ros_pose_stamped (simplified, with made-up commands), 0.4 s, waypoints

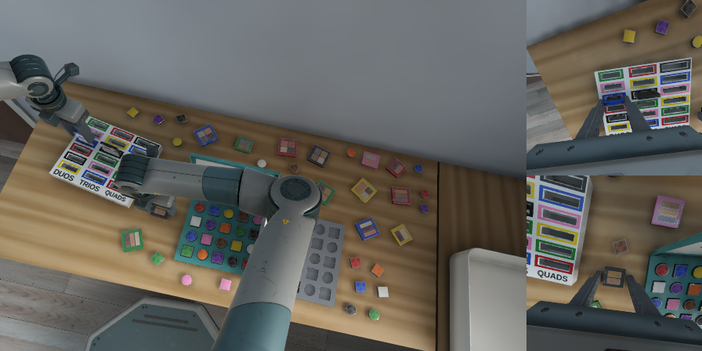R 499 -1 17, 1 0 -100, -14 -99 0, 62. L 659 254 69, 0 0 -100, -23 -97 0, 45. Camera 251 -254 978, 38 -2 -93, 14 -99 7
right_pose: {position: {x: 0.4986, y: -0.0010, z: 0.0170}, orientation: {x: 0.998, y: -0.069, z: 0.003, w: 0.002}}
right_gripper: {position: 0.0620}
left_pose: {position: {x: 0.6589, y: 0.2541, z: 0.0686}, orientation: {x: 0.993, y: -0.116, z: 0.001, w: 0.001}}
left_gripper: {position: 0.0453}

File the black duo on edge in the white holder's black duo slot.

right_pose: {position: {x: 0.4985, y: -0.0012, z: 0.0121}, orientation: {x: 0.998, y: -0.069, z: -0.002, w: 0.002}}
left_pose: {position: {x: 0.6585, y: 0.2538, z: 0.0517}, orientation: {x: 0.993, y: -0.117, z: 0.002, w: 0.001}}
left_gripper: {position: 0.0404}
